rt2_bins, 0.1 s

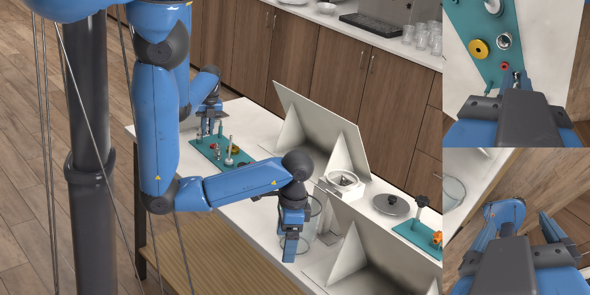R 390 -215 193, 0 0 -100, 0 -100 0, 94. L 202 546 91, 0 0 -100, -99 -17 0, 16. Base. Camera 151 -1296 1067, 5 87 -49, 100 -2 6

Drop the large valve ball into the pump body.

0 128 128 128 128 128 128 0 124 139 137 127 127 141 255 128 128 128
